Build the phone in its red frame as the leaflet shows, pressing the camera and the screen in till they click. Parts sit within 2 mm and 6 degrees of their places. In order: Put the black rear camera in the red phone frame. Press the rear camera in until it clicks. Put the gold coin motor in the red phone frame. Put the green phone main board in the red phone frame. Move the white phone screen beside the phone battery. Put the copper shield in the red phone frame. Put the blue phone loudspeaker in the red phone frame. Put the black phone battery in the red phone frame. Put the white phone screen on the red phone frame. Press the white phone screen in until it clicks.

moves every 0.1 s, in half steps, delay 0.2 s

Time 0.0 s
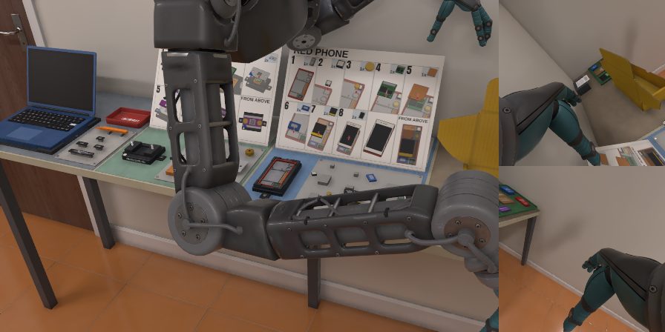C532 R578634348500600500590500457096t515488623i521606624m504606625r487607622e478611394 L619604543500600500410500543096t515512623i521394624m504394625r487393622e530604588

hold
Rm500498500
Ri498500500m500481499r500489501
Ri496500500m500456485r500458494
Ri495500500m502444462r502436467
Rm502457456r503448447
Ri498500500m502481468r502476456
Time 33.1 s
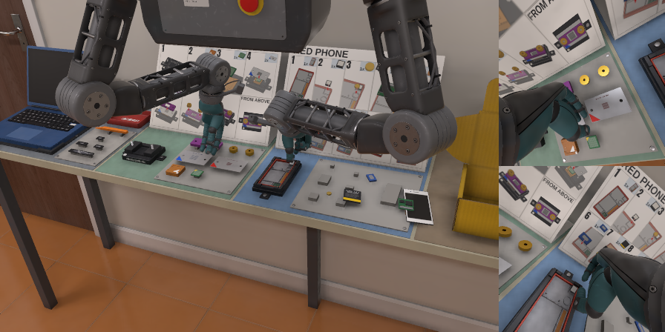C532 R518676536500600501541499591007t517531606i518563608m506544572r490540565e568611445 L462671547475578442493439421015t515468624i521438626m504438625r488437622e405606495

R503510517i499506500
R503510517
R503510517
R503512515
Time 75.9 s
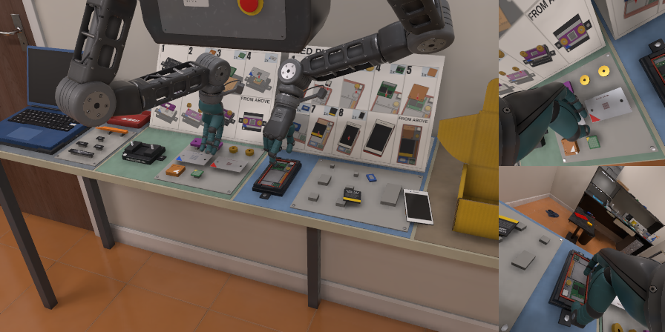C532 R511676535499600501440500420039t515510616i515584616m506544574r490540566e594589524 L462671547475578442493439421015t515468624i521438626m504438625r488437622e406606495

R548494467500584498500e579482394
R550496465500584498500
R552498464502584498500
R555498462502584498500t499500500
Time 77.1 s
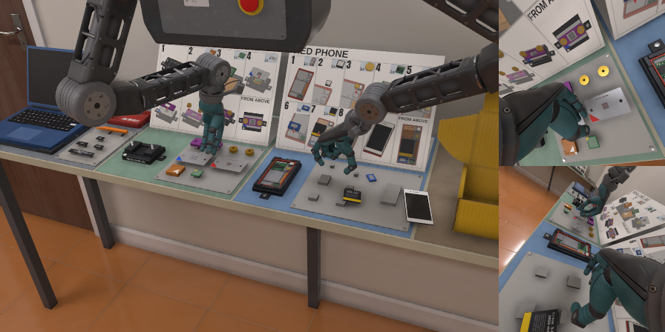C532 R542673513504600496431505572039t515509616i515584616m506543574r490540566e621576456 L462671547475578442493439421015t515468624i521438626m504438625r488437622e406606495

R559502461498586498500
R559504463500586498500
R559504463500586498500e490486469
R559504461498586500500
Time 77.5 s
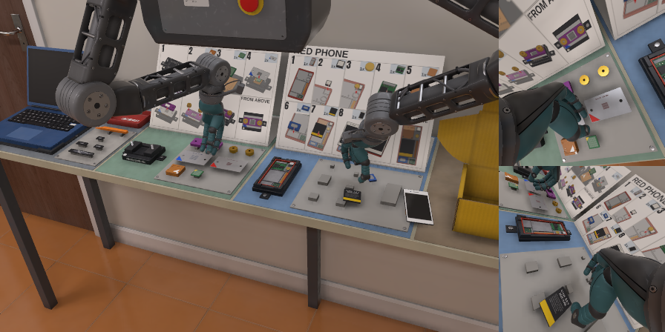C532 R554673505501600493482507598039t515509616i515584616m506543574r490540566e618570442 L462671547475578442493439421015t515468624i521438626m504438625r488437622e406606495

R561504462498586500500
R559506461498586500500
R557506461496588499500
R557506461496588499500
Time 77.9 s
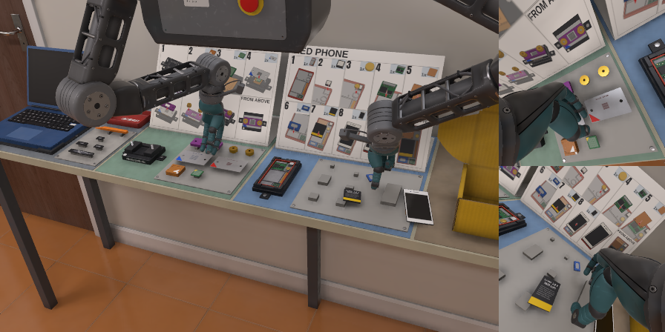C532 R565673498496600493539509592039t515509616i515584616m506543574r490540566e617567437 L462671547475578442493439421015t515468624i521438626m504438625r488437622e406606495

R555508462498586500500
R553508462498586502500
R550510463498586502500
R548510467498584502500e493508494
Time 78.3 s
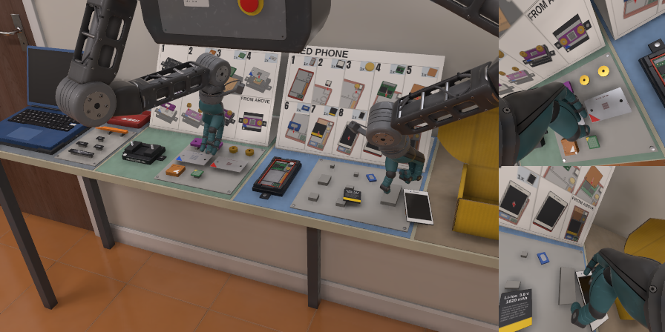C532 R576674491491599495584510554039t515509616i515584616m506543574r490540566e615567433 L462671547475578442493439421015t515468624i521438626m504438625r488437622e406606495

R539510471498576502500
R529510477498564502500
R517508485498548502500
R510508492500532500500
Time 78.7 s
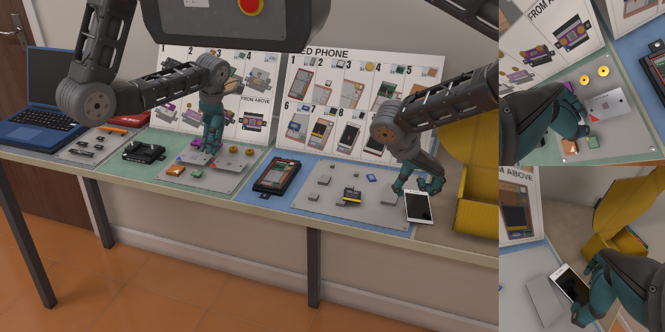C532 R585676485487599500599513501039t515509616i515584616m506543574r490540566e613568432 L462671547475578442493439421015t515468624i521438626m504438625r488437622e405606495

R505504497500516500500
hold
hold
hold
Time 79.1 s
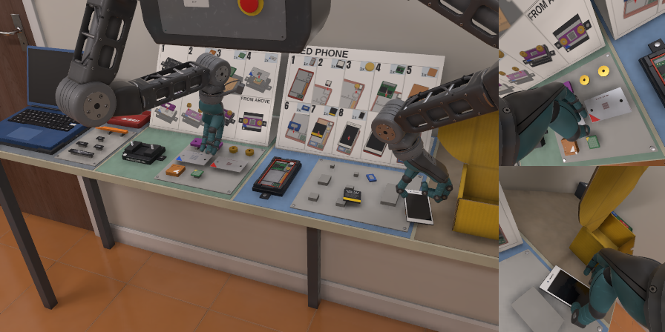C532 R587677483487599503597513481039t515509616i515584616m506543574r490540566e611570430 L462671547475578442493439421015t515468624i521438626m504438625r488437622e405606495

R499514504
R501526506502502498500
R499528506
R500522502
R500514502
